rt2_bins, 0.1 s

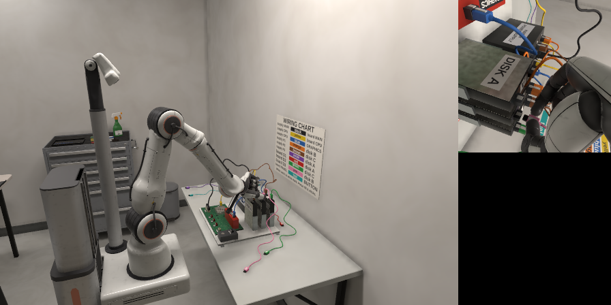R 641 241 189, 89 -2 -45, 2 100 -1, 0, tips 24 49 156, 26 78 158, 9 64 89, -15 61 79, -32 60 71. Base. Camera 32 -931 814, 33 90 -29, 94 -34 -1

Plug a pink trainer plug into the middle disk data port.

0 127 128 128 128 122 127 255 128 130 127 129 127 127 128 128 128 128 128 128 128 128 128 128 128 128
